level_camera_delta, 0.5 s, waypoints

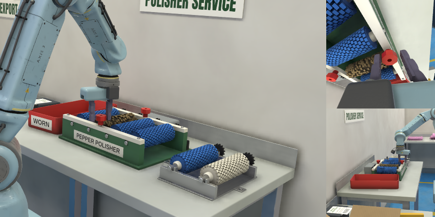R -145 302 1184, 0 100 0, -82 1 -57, 41. Camera 404, 2 22 98, 100 -7 0

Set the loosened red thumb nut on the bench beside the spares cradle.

R500500485500601501500
